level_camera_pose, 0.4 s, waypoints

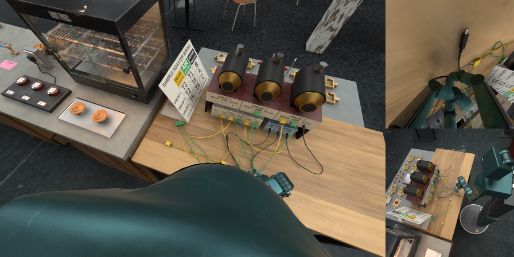R 267 819 187, -34 79 52, -42 -62 66, 12, tips 0 29 104, 6 3 148, -6 3 148. Base. Head 19 60. Camera 851, 0 87 50, 100 0 0
R567705297466579552458438566012t500500500i500500500m500500500 B500500500 E500500

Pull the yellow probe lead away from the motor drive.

R568705294466579552456438565010t500500502i489494493m510493493
